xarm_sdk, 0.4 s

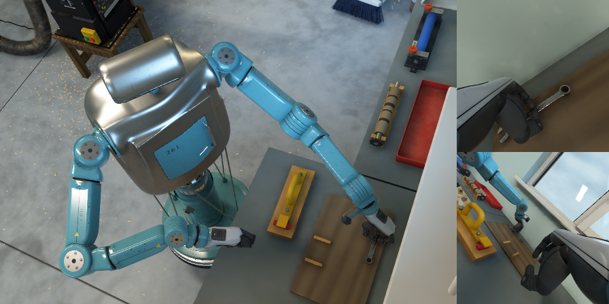R 489 -53 163, 24 28 -93, 62 69 37, 9, tips 17 30 107, 18 64 107, 7 44 74. L 696 292 8, 2 -22 -98, -89 -46 8, 2, tips 17 -34 106, 18 -57 108, 6 -44 64. Base. Camera 972 -217 1473, -49 21 -84, 61 78 -16
right.set_servo_cartesian([488.8, -53.0, 163.4, 158.3, -0.2, 138.1])
right.set_gripper_position(82)
right.move_thumb(17.5, 29.8, 106.6)
right.move_index(17.6, 64.5, 107.5)
right.move_middle(6.6, 43.7, 73.8)
left.set_servo_cartesian([696.4, 291.9, 7.9, 175.1, -11.8, -61.7])
left.set_gripper_position(19)
left.move_thumb(17.5, -33.9, 106.4)
left.move_index(18.3, -57.5, 108.4)
left.move_middle(6.1, -44.5, 64.1)
base.move(0.0, 0.0, 0.0)

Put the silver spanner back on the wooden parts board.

right.move_thumb(17.4, 29.9, 106.3)
right.move_index(17.4, 64.2, 107.5)
right.move_middle(6.6, 43.8, 73.4)
left.set_servo_cartesian([696.3, 291.9, 8.3, 175.0, -11.8, -61.6])
left.set_gripper_position(80)
left.move_thumb(17.5, -28.1, 106.3)
left.move_index(17.3, -64.7, 108.3)
left.move_middle(6.1, -44.0, 67.1)
